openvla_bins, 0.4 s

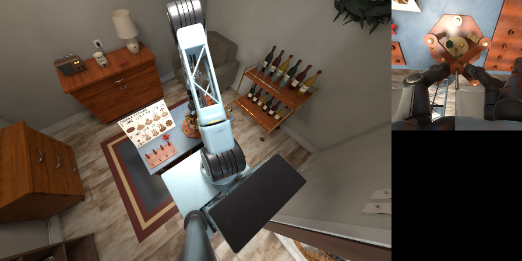R -7 -141 1142, 2 49 87, 80 -54 28, 39, tips 0 -32 176, 30 123 158, 0 30 178, -30 123 159. Camera 1150, 0 -49 -87

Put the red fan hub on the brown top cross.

91 116 115 133 131 109 67 128 128 128 128 128 128 128 128 128 128 129 127
